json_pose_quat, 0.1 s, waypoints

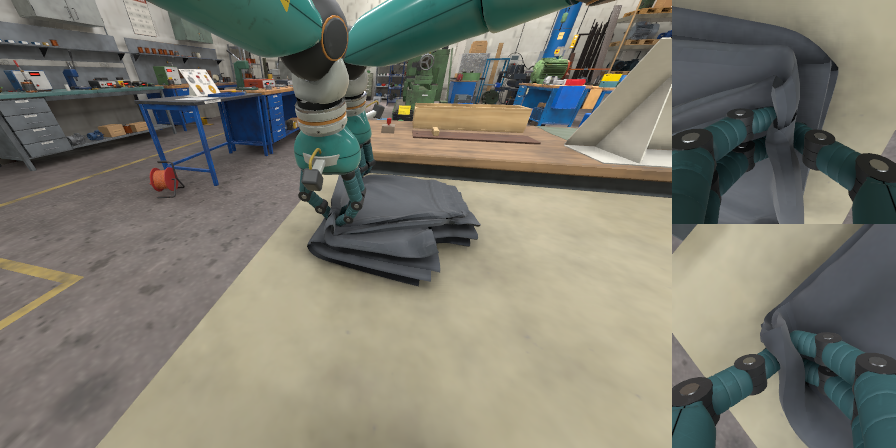R 683 -278 65, 27 -22 -94, -93 -31 -20, 3, tips 0 -8 142, 12 10 145, -12 13 146. L 515 -163 61, 17 -17 -97, 60 80 -4, 3, tips 0 10 143, 12 -10 145, -12 -10 145. Base. Head -22 32. Camera 191 -34 259, 79 -32 -53, -38 -93 0
{"right": {"position": [0.683, -0.278, 0.065], "rotation": [0.006, 0.788, -0.589, 0.176], "gripper": 0.003, "thumb": [0.000, -0.008, 0.142], "index": [0.012, 0.010, 0.145], "middle": [-0.012, 0.013, 0.146]}, "left": {"position": [0.515, -0.163, 0.061], "rotation": [0.108, 0.312, 0.942, -0.055], "gripper": 0.003, "thumb": [0.000, 0.010, 0.143], "index": [0.012, -0.010, 0.145], "middle": [-0.012, -0.010, 0.145]}, "base": [0.000, 0.000, 0.000], "head": [-0.385, 0.558]}

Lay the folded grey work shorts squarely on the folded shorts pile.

{"right": {"position": [0.683, -0.278, 0.064], "rotation": [0.005, 0.791, -0.584, 0.181], "gripper": 0.002, "thumb": [0.000, -0.015, 0.144], "index": [0.012, 0.015, 0.145], "middle": [-0.012, 0.015, 0.146]}, "left": {"position": [0.515, -0.162, 0.060], "rotation": [0.108, 0.310, 0.943, -0.053], "gripper": 0.002, "thumb": [0.000, 0.015, 0.144], "index": [0.012, -0.015, 0.146], "middle": [-0.012, -0.015, 0.145]}, "head": [-0.373, 0.558]}
